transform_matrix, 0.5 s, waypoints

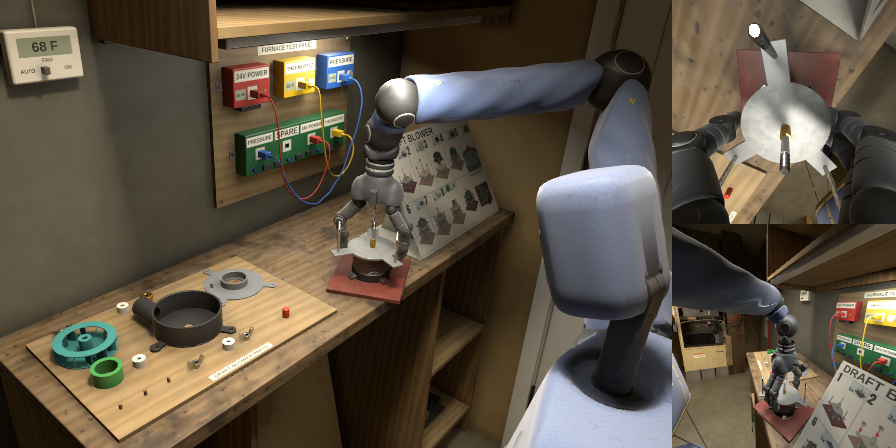R 631 -335 75, 2 1 -100, -90 -44 -2, 102, tips 0 -66 176, 15 58 179, -15 59 179. Base. Camera -30 583 654, 58 -70 -42, -75 -65 4
matrix: 0.435 -0.900 0.020 0.631 -0.900 -0.435 0.011 -0.335 -0.001 -0.023 -1.000 0.075; gripper: 0.102; thumb: 0.000 -0.066 0.176; index: 0.015 0.058 0.179; middle: -0.015 0.059 0.179
base: 0.000 0.000 0.000

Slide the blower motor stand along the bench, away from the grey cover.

matrix: 0.435 -0.901 0.005 0.632 -0.901 -0.435 0.003 -0.333 -0.001 -0.006 -1.000 0.098; gripper: 0.131; thumb: 0.000 -0.075 0.176; index: 0.015 0.076 0.178; middle: -0.015 0.076 0.178
